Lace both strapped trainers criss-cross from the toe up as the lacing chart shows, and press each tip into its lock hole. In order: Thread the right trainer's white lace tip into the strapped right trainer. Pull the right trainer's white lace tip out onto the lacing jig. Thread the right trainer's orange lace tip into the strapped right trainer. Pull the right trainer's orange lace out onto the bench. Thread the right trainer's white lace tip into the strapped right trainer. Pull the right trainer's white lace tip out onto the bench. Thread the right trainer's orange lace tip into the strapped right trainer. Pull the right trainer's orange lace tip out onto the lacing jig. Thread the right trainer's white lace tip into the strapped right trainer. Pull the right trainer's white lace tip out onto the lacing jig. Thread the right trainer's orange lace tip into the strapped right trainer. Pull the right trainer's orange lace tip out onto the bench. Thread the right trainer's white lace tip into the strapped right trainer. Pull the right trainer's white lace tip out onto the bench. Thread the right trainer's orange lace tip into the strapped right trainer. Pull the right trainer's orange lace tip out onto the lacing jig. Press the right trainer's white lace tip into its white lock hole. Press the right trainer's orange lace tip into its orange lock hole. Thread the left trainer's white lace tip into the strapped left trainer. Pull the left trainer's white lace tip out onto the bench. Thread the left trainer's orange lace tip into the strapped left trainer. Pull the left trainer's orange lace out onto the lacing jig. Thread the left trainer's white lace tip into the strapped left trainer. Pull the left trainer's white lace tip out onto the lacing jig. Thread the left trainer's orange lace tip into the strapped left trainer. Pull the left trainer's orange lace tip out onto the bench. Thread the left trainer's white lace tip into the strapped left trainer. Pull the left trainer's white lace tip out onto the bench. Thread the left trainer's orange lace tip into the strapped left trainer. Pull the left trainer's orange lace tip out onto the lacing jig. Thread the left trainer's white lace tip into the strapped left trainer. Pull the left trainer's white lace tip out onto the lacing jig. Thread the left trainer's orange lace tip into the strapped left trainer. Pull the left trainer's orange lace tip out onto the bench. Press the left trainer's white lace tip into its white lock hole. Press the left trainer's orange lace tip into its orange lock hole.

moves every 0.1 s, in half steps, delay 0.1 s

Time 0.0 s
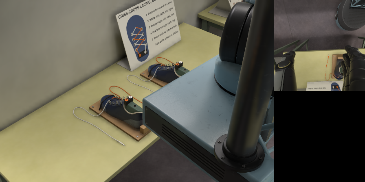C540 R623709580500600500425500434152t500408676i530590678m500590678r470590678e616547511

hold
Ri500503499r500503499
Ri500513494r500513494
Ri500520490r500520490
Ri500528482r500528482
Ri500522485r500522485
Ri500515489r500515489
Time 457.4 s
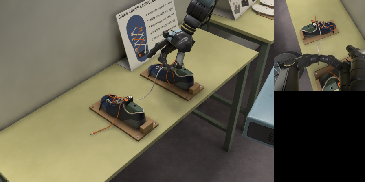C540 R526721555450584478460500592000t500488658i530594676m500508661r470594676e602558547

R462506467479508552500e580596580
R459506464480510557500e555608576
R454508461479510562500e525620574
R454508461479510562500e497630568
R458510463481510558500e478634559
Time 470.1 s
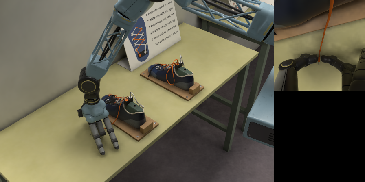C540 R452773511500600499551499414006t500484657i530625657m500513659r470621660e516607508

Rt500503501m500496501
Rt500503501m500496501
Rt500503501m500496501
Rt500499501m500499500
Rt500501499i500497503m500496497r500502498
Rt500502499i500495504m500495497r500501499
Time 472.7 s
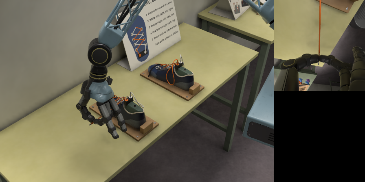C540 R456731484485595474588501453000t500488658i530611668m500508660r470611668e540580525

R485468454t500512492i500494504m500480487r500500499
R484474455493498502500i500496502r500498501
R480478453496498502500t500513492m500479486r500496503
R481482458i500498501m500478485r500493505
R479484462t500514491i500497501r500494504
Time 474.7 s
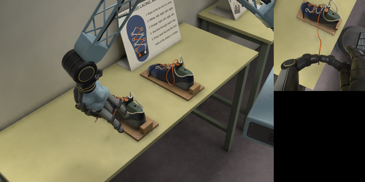C540 R462721484511595530594500466000t500488658i530594676m500508661r470595676e527570491

R542506551570490477500
R545506554572490477500
R544508555576490479500
R545508556576488479500
R547508558576488482500e448612409
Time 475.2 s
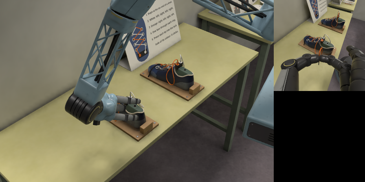C540 R473722498522558578596499474000t500488658i530594676m500508661r470595676e514582464

R546508559575490484500
R541512558565490486500
R534514555556492489500
R526518552540494493500
R520524550528496496500
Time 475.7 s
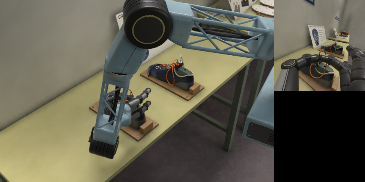C540 R483723513518504598598499482000t500488658i530595676m500508661r470595676e504610446

R516526549
R512528544
R504516528
R503508510
hold
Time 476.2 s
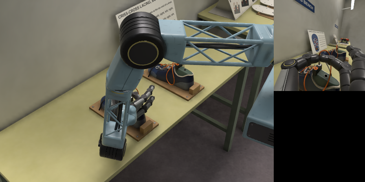C540 R487729524517491598599500483000t500488658i530595676m500508661r470595676e501623448

hold
R493504500
R486508499500500503500
R488510499e498512506
R494510501e498510506
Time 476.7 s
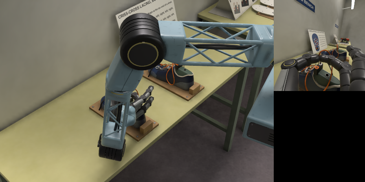C540 R485730524517491598599500483000t500488658i530595676m500508661r470595676e501624448

Re499504504
hold
hold
R500500500
hold
R502504501
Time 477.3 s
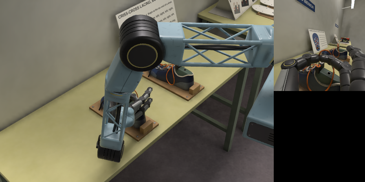C540 R484732524517491598599501483000t500488658i530595676m500508661r470595676e501626448

R500506503
R501506506
R501504506
R501504506
hold
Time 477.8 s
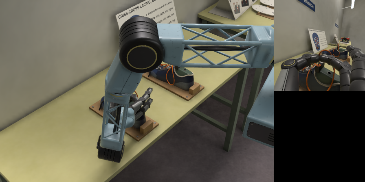C540 R485733525517491598599501483000t500488658i530595676m500508661r470595676e500627449

R499504502
R500508500
R501510498
R501512498
R500514500
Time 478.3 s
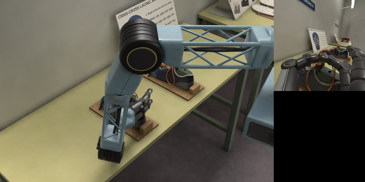C540 R485734525517491598599501483000t500488658i530595676m500508661r470595676e500628449

R500516500
R501516498
R501518498
hold
hold
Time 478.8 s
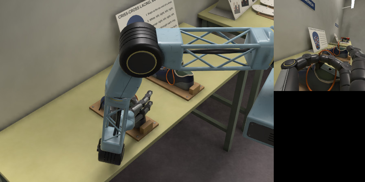C540 R485737525517491598599501483000t500488658i530595676m500508661r470596676e500631449

hold
hold
R500506500
R500504500
R501500498
R501498498
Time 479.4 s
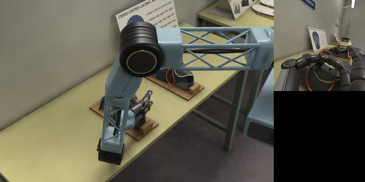C540 R485737525517492598599500483000t500488658i530595676m500508661r470596676e500631449

hold
hold
R500498500t500518488m500473479
Rt500513491i500507497m500479485r500505498
Rt500502496i500515492m500494493r500511495
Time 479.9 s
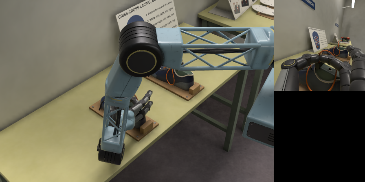C540 R485737525517492598599501483000t500488658i530595676m500508661r470596676e500630449

Rt500494500i500522487m500506499r500521488
Rt500492500m500509499r500524484
Rt500492501i500513491m500510501r500518486
Rt500496500i500509493m500506501
R500500500i500507494m500502501
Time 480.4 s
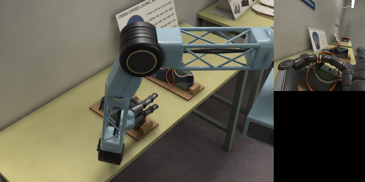C540 R485736525517491598599501483012t500481658i530618662m500516660r470622659e500630449

Ri500505496
Rm500499500
hold
R500500497
R500500493
R500500493
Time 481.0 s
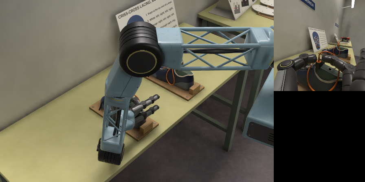C540 R484736525517491598599501483013t500481658i530625657m500517660r470624657e500630449

R500500497
hold
hold
hold
hold
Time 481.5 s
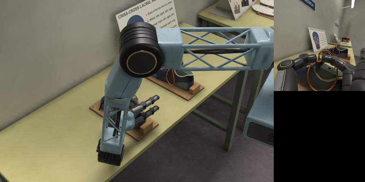C540 R484736524517491598599501483013t500481658i530625657m500517660r470624657e500630448

hold
hold
hold
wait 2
R497492480
R493482462t500499501m500502500
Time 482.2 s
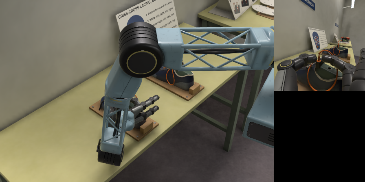C540 R484736524517491598599501483013t500481658i530625657m500517660r470624657e500630448

R491462448t500495501m500505500
R491444448t500492500m500509500e508446479
R491424448
R492414447
R490408443
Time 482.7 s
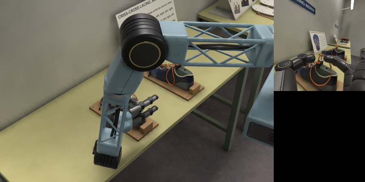C540 R482725512516492598599501484026t500475658i530625657m500524660r470624657e502619442

R491412446
R494444468
hold
R499500502
hold
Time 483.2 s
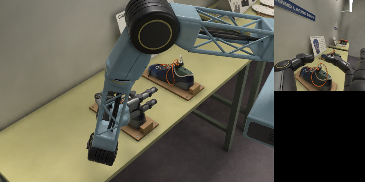C540 R481708502516492598599501484030t500473658i530625657m500526660r470624657e506604437

hold
hold
hold
hold
hold
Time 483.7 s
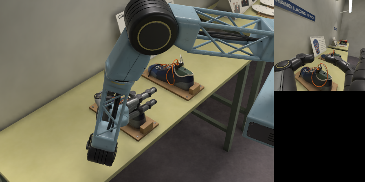C540 R480708502517491598599501483030t500473658i530625657m500526660r470624657e506605436

hold
hold
hold
hold
hold
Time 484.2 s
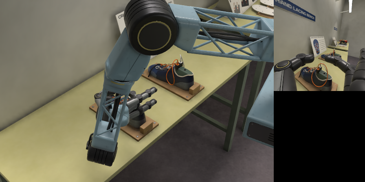C540 R481708502517491598599501483030t500473658i530625657m500526660r470624657e506605436

done
